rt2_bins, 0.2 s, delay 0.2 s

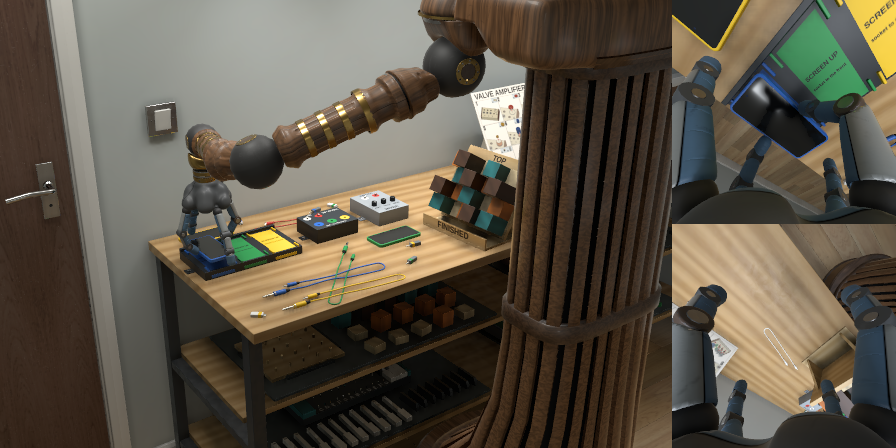R 411 -496 283, 0 0 -100, 0 100 0, 195, tips 0 -110 179, 109 0 179, 0 109 179, -109 0 179. L 620 573 65, 0 0 -100, 1 -100 0, 64, tips 0 41 178, 116 0 177, 0 -43 178, -116 0 177. Base. Camera -1158 1356 938, 77 -51 -39, -55 -83 -1

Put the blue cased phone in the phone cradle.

0 128 128 128 128 128 128 0 128 128 128 128 128 128 128 128 128 128 128 128 128 129 125 130 127 128 191 128 128 128 128 128 128 128 128 128 128 128 128 128 128 128
